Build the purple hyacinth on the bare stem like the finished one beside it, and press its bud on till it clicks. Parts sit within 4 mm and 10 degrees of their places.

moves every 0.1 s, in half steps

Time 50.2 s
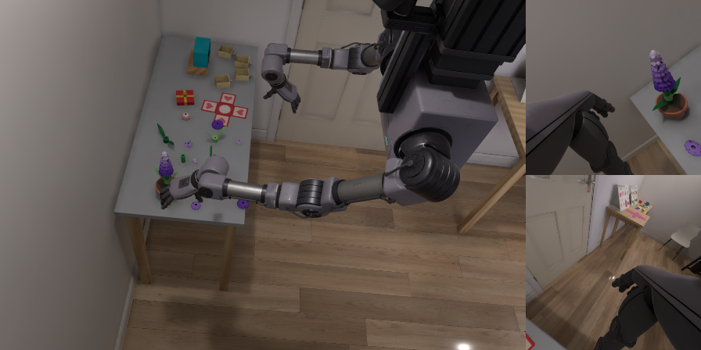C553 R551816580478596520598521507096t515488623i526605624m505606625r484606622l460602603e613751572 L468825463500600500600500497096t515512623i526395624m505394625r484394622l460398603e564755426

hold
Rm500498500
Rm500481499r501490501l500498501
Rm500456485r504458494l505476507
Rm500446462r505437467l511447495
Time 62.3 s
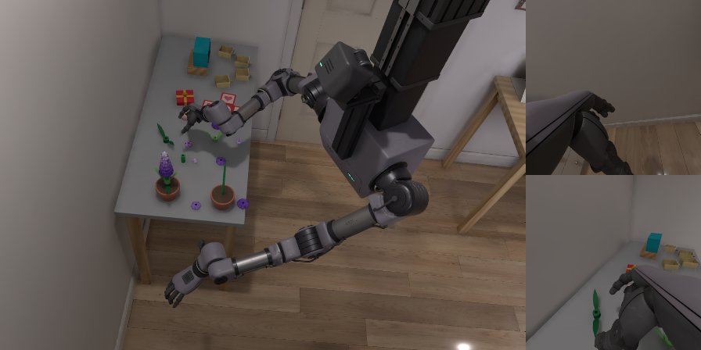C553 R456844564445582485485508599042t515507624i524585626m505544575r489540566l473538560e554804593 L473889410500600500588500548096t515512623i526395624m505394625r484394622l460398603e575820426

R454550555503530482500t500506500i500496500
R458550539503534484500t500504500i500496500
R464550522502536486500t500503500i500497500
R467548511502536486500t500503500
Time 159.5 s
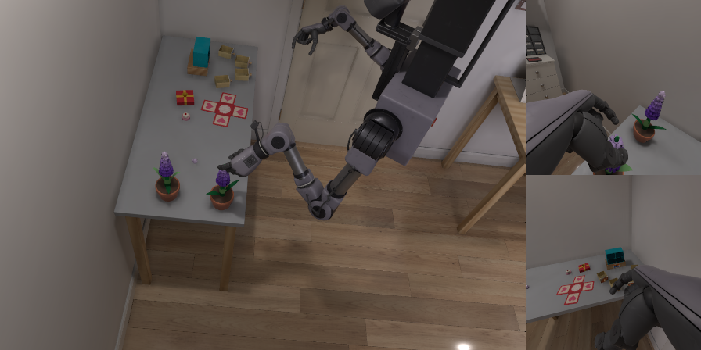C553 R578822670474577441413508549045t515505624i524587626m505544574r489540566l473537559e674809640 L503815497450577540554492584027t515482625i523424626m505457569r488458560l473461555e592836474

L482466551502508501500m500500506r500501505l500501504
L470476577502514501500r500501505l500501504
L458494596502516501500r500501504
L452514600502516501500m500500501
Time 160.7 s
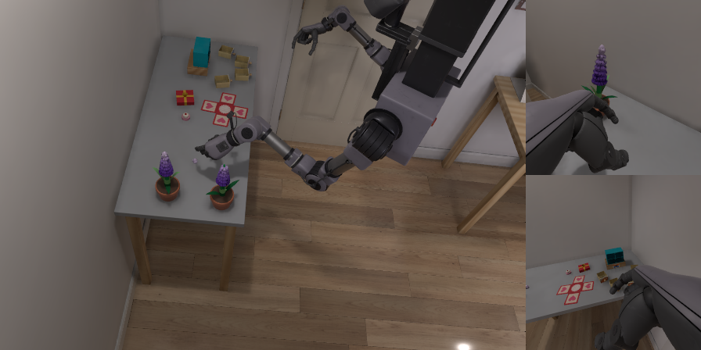C553 R578822670474577441413508549045t515505624i524587626m505544574r489540566l473537559e674809640 L479847537456574551568490573029t515484625i523423626m505456574r489460566l473462559e591833503

L471618512
L476608509502496501500
L479590506
L484564504
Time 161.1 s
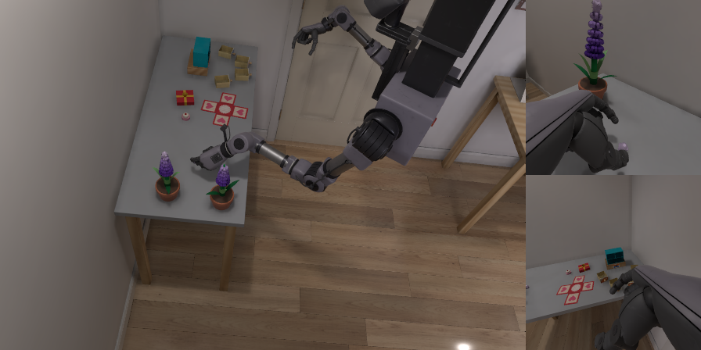C553 R578822670474577441413508549045t515505624i524587626m505544574r489540566l473537559e674809640 L474867540455573551567489574029t515484625i523423626m505456574r489460566l473462559e588833501

L492534500
hold
hold
hold
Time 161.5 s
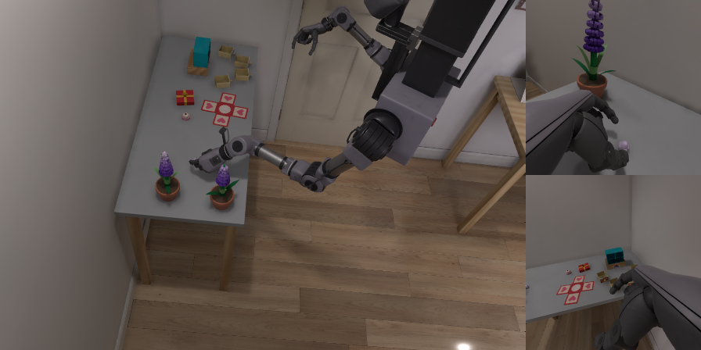C553 R578822670474577441413508549045t515505624i524587626m505544574r489540566l473537559e674809640 L474869540455573551567489574029t515484625i523423626m505456574r489460566l473462559e587832501

L494520506t500498500i500503500
L488538513t500495500i500507500
L484544518t500495500
L486536517t500495500i500507500
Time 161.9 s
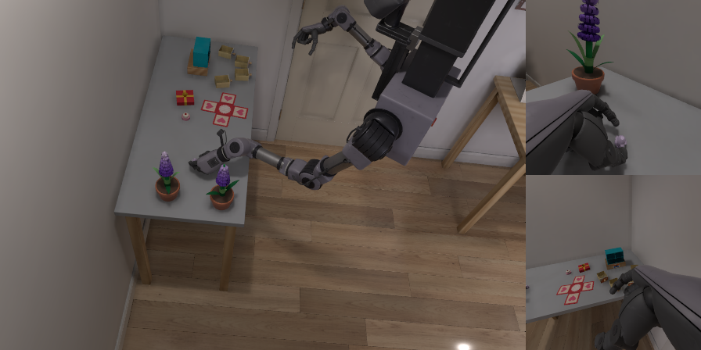C553 R578822670474577441413508549045t515505624i524587626m505544574r489540566l473537559e674809640 L471876542455573551567489574021t515479625i523430626m505456574r489460566l473462559e584831503

L493524510t500495500i500507500
Li499507500
L500502500t499495500i499507500
Lt499495500i499507500
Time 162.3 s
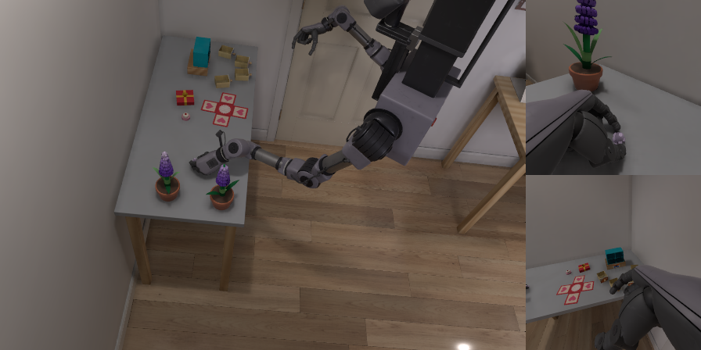C553 R578822670474577441413508549045t515505624i524587626m505544574r489540566l473537559e674809640 L471878543455573551567489574012t515474625i522438626m505456574r489460566l473462559e583830504

Lt500495500i499507500
Lt501495499i500506498
Lt502489497i499512495m500500498r500500498l500500498
L500498500t502482494i499517492m500500497r500500497
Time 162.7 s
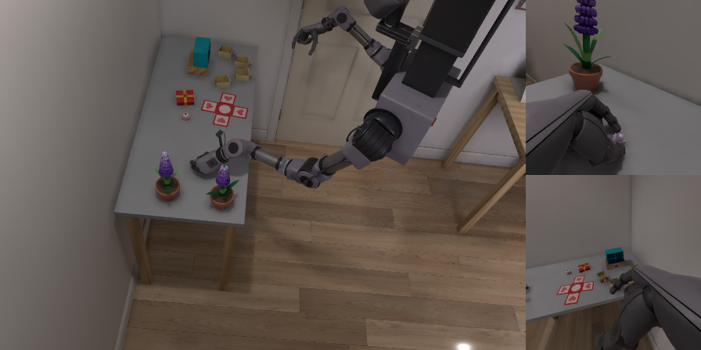C553 R578822670474577441413508549045t515505624i524587626m505544574r489540566l473537559e674809640 L471878543455573551567489574009t515473625i521441626m505456573r489460565l473462558e582830504

L501480498t502482494m500500497r500500497l500500498
L502456494502498501500t503481495i499518493m500500497r500500497l500500498
L504430487502496501500m500500497r500500497l500500498
L507410477500492500500m500500497r500500497l500500498
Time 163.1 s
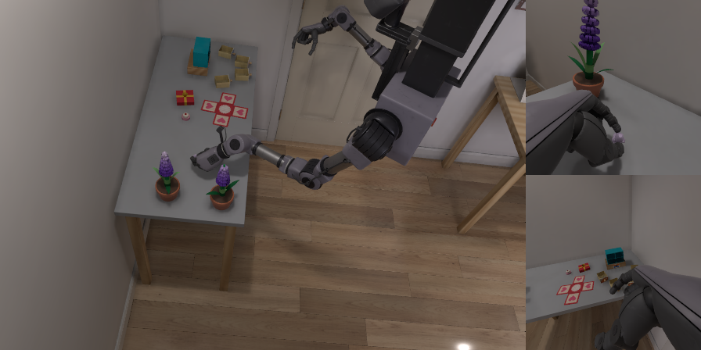C553 R578822670474577441413508549045t515505624i524587626m505544574r489540566l473537559e674809640 L471868541454573551565489575008t513472624i521442626m505456569r489460561l473462555e584831503

L509400469500488500500m500500497r500499497l500500498
L514396467500484500500
L517394465500484500500m500500497r500499497l500499498
L521396465501484498500
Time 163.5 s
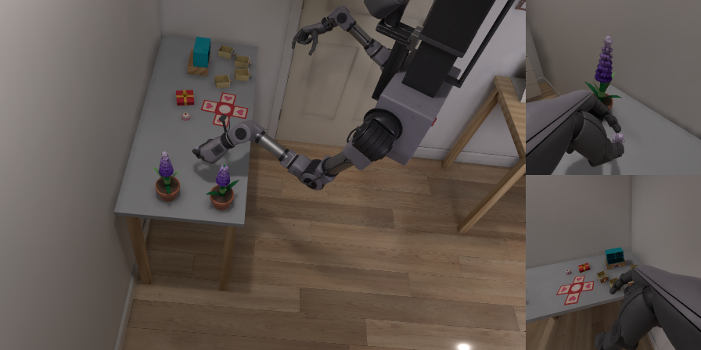C553 R578822670474577441413508549045t515505624i524587626m505544574r489540566l473537559e674809640 L475846534449573546557489581008t513472624i521442626m505456565r488458557l473461553e587832503

L524396462501484498500
L528400463500484500500t505482494m500499498r500499499l500499498
L533400460500482500500
L538406457500482500500
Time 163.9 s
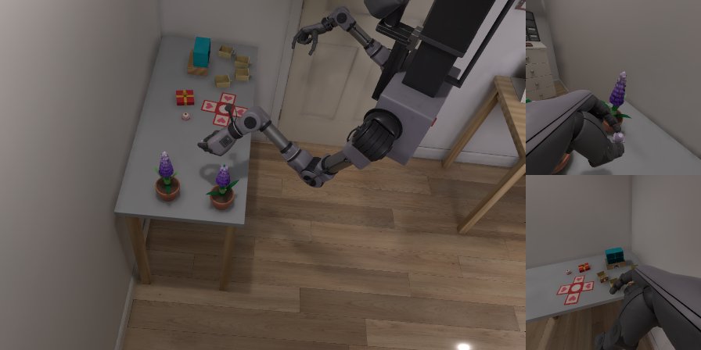C553 R578822670474577441413508549045t515505624i524587626m505544574r489540566l473537559e674809640 L481826526444573540547488587008t514472624i521441626m505455563r488457556l472460551e586831505

L545410449500484500500
L551420443499486497500
L557434432499488497500
L559450424500490500500
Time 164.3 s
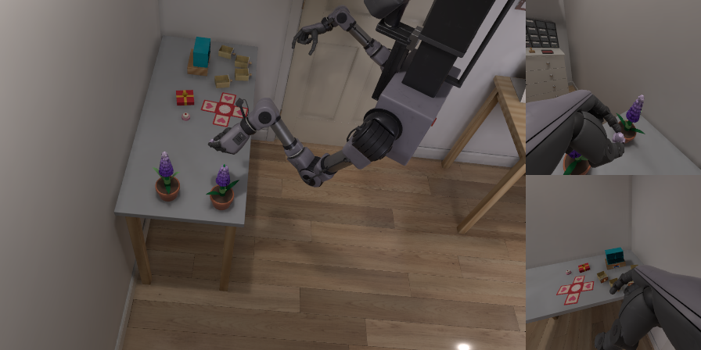C553 R577822670474577441413508549045t515505624i524587626m505544574r489540566l473537559e674809640 L491811513441573535539487591008t514472624i521441626m505455563r488457556l472460551e585830505

L558478415500492500500
L554500414
L541516429
L527520452
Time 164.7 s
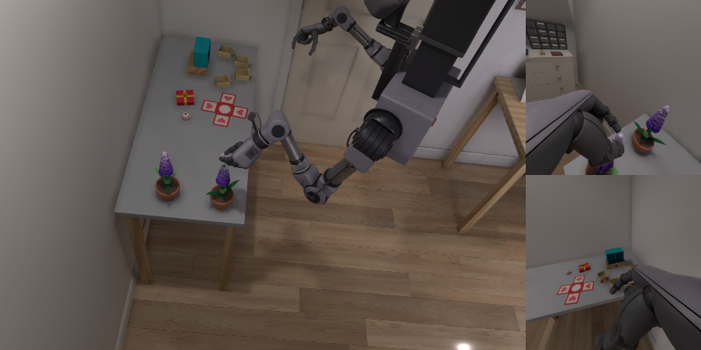C553 R578822670474577441413508549045t515505624i524587626m505544574r489540566l473537559e674809640 L501811498440573534537487592008t514472624i521441626m505455563r488457556l472460551e589835490

L513514479
L504506493
hold
hold
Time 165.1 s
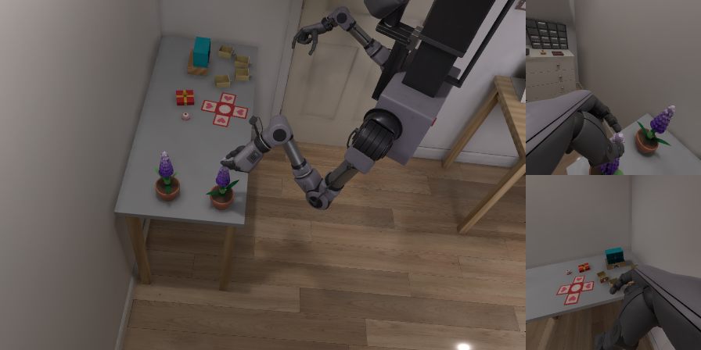C553 R578822670474577441413508549045t515505624i524587626m505544574r489540566l473537559e674809640 L502812496440573534537487592009t514472624i521441626m505455563r488457556l472460551e591836485

L499508497
L499518496t505482495i498519492l500499500
L499522496
L501522498
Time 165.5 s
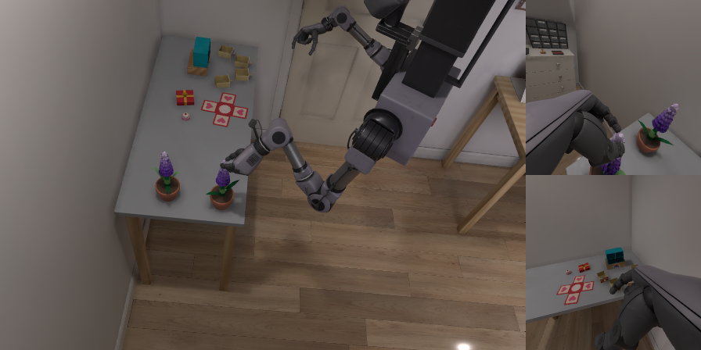C553 R578822670474577441413508549045t515505624i524587626m505544574r489540566l473537559e674809640 L502816495440573534537487592009t514472624i521442626m505455563r488457556l472459551e593836482

L499520502
L499518502
L500518500
L500520500
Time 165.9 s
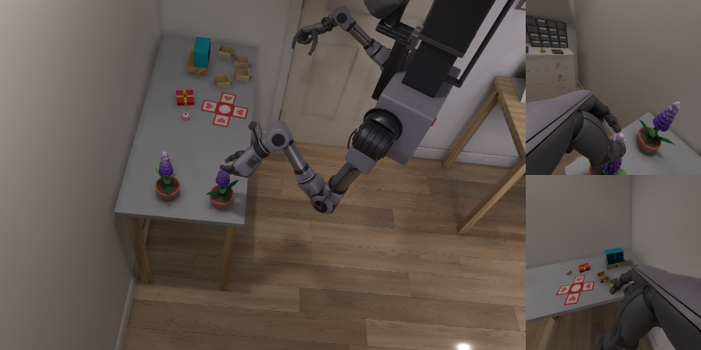C553 R577822670474577441413508549045t515505624i524587626m505544574r489540566l473537559e674809640 L502818495440572534537488592010t516473624i521442626m505455563r488457556l472459551e595837481

hold
hold
hold
L499510502i499517493
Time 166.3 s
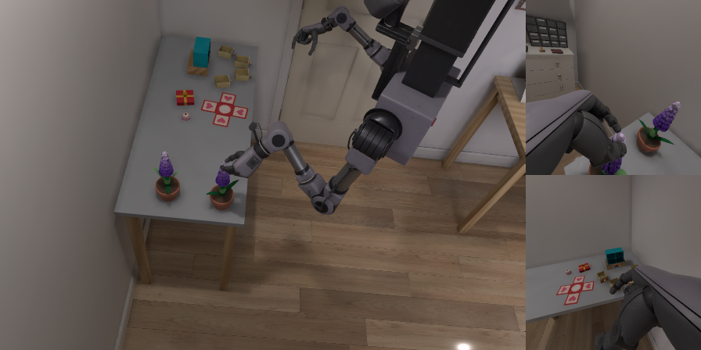C553 R577822670474577441413508549045t515505624i524587626m505544574r489540566l473537559e674809640 L502818495439572534537488592010t517473625i521442626m505455563r488457556l472459551e596837481

L499504502
L499500502
L499496502
hold
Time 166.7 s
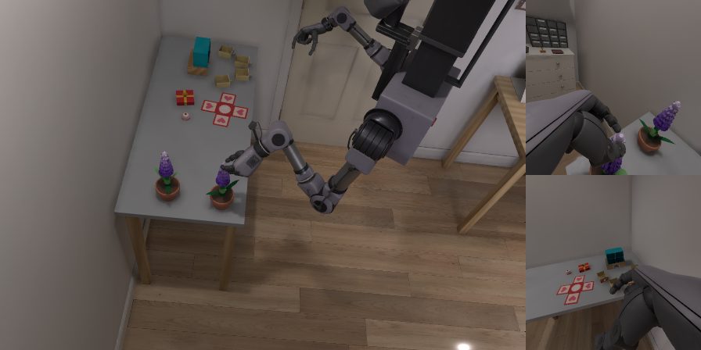C553 R578822670474577441413508549045t515505624i524587626m505544574r489540566l473537559e674809640 L502818495440573534537487592009t515473624i521442626m505455563r488457556l472459551e595837481

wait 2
Lt502485496i499513495
Lt501495499i500505499
Lt500501500i500499500
hold
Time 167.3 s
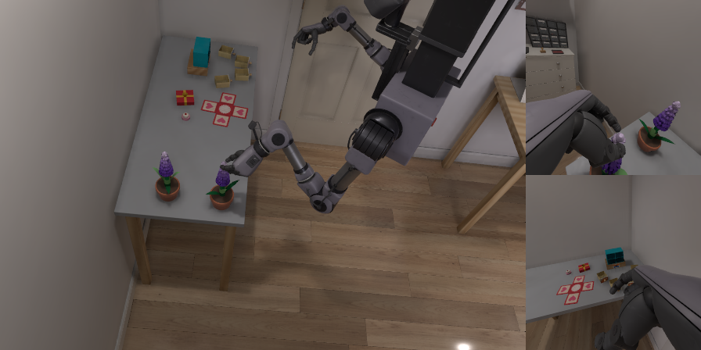C553 R578822670474577441413508549045t515505624i524587626m505544574r489540566l473537559e674809640 L502817495440573534537487592012t515474625i522440626m505455563r488457556l472459551e594837482

Lt500501500
Li500500499
Lt501503500i500498500
Lt501506500i501491500m500501503r500501503l500501502
Lt500508500i501487500m500501507r500501505l501502505
Lt500509500i501487500m500502507r500501505l501502506
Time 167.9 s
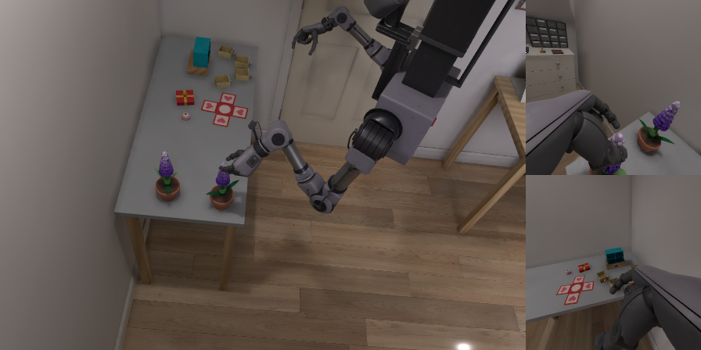C553 R578822670474577441413508549045t515505624i524587626m505544574r489540566l473537559e674809640 L502817496440573534537487592019t515479625i522434626m505456565r488458557l472460552e594837482

Lt500506500m500500506r500501506l500502505
Lt500502500m500500504r500501505l500501503
Lt500499500m500499503r500501504l500500502
Lt500498500
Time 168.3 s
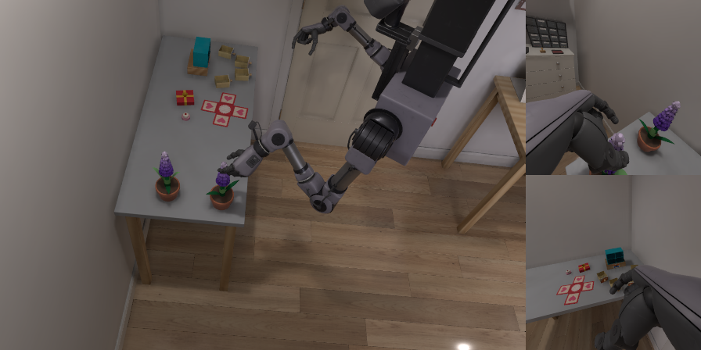C553 R578822670474577441413508549045t515505624i524587626m505544574r489540566l473537559e674809640 L502817496440573534537487592030t515485625i523424626m505456573r489460565l473462559e594837482

L503498499m500500501l500500501
L515484492500498500500
L531472482500492500500
L555474471500480500500
